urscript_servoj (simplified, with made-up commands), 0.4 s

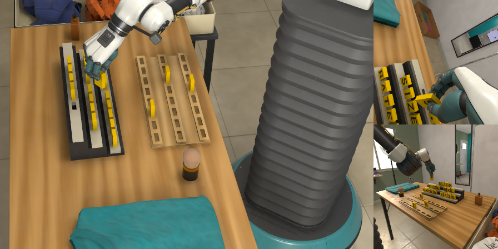R joints 12 36 91 16 -68 9, 490 -511 198, -4 -25 -97, 98 -20 1, 6, tips 15 36 124, 24 57 125, 7 57 125, -10 42 56, -22 41 51. Torso joints 437. Base. Camera 1541 267 1322, -64 -30 -71, -48 87 6
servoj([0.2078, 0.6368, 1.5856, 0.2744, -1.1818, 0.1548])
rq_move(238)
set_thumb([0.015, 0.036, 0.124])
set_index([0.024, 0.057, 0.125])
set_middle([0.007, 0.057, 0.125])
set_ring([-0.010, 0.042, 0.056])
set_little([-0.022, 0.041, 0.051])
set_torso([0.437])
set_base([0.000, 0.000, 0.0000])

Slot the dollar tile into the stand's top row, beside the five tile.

servoj([0.5352, 0.4475, 1.0479, -0.1673, -1.1556, 0.4993])
rq_move(255)
set_thumb([0.017, 0.048, 0.120])
set_index([0.023, 0.052, 0.123])
set_middle([0.006, 0.051, 0.123])
set_ring([-0.010, 0.041, 0.057])
set_little([-0.021, 0.040, 0.052])
set_base([0.000, 0.000, 0.0002])
